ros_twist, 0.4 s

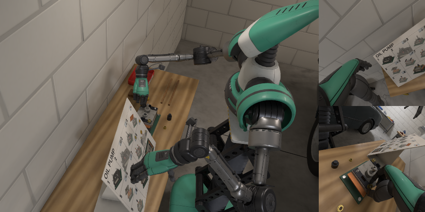R 468 -147 85, 0 0 -100, -18 98 0, 6, tips 14 33 125, 15 65 125, 6 43 74, -9 40 66, -21 39 59. L 373 466 342, 0 0 -100, -100 0 0, 96, tips 15 12 123, 21 -106 124, 4 -106 125, -13 -107 122, -28 -104 102. Base. Camera 390 1023 1132, 0 -74 -67, -99 -9 11

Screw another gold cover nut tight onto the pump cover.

right_twist: {linear: {x: 0.002, y: 0.001, z: -0.002}, angular: {x: -0.01, y: 0.00, z: -1.58}}
right_gripper: {position: 0.000}
right_thumb: {thumb_x: 0.004, thumb_y: 0.040, thumb_z: -0.014}
right_index: {index_x: 0.006, index_y: -0.037, index_z: -0.012}
right_middle: {middle_x: 0.000, middle_y: 0.000, middle_z: -0.011}
right_ring: {ring_x: 0.000, ring_y: 0.000, ring_z: -0.011}
right_little: {little_x: 0.002, little_y: 0.000, little_z: -0.008}
left_twist: {linear: {x: 0.000, y: 0.000, z: 0.000}, angular: {x: 0.00, y: 0.00, z: 0.00}}
left_gripper: {position: 0.096}
left_thumb: {thumb_x: 0.000, thumb_y: 0.000, thumb_z: 0.000}
left_index: {index_x: 0.000, index_y: 0.000, index_z: 0.000}
left_middle: {middle_x: 0.000, middle_y: 0.000, middle_z: 0.000}
left_ring: {ring_x: 0.000, ring_y: 0.000, ring_z: 0.000}
left_little: {little_x: 0.000, little_y: 0.000, little_z: 0.000}
cmd_vel: {linear: {x: 0.000, y: 0.000}, angular: {z: 0.000}}
